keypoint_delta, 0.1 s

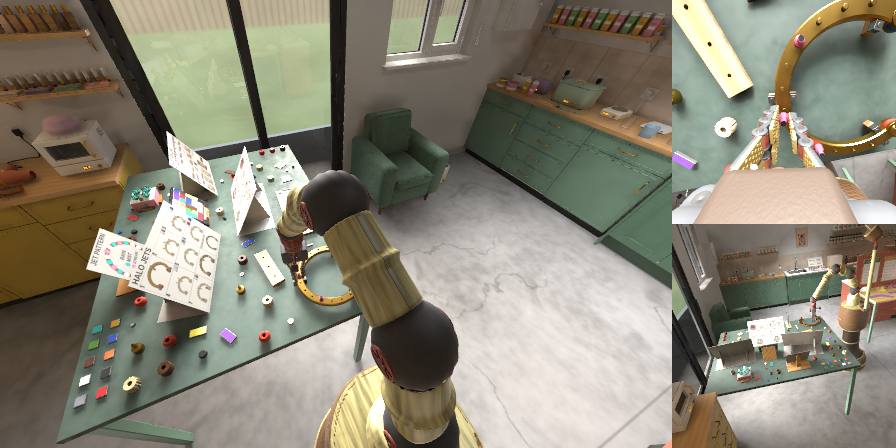R -145 847 539, 0 100 1, 98 0 20, 14. Base. Camera 950, 0 72 70, 100 0 0

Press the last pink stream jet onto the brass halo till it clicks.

R500504500515501503487501498 B500500500
